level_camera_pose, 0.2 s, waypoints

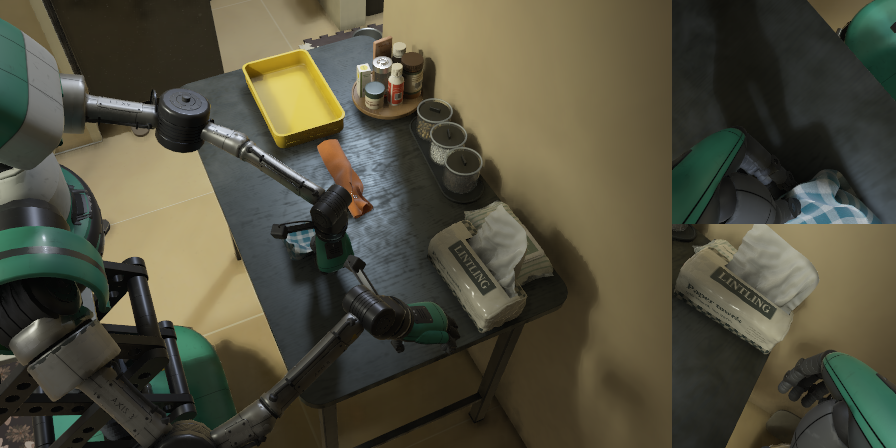R 124 1006 522, 1 100 -1, 93 -1 37, 56, tips 15 12 124, 21 82 126, 4 82 125, -13 82 122, -28 85 109. L -65 1092 777, -26 72 65, -26 -70 67, 0, tips 14 -35 125, 21 -50 126, 4 -51 126, -12 -47 122, -28 -49 109. Base. Camera 1127, -2 79 61, 100 2 0
R531751380501600499593499537056t500500500i500500500m500500500r500500500l500500500 L484773444474572565474430567000t500500500i500500500m500500500r500500500l500500500 B500500500

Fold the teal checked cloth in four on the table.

R531751380501600499593499537055t500501500i500499500 L485773443474572565474430567001t502481493i499510495m500506497 B500499500
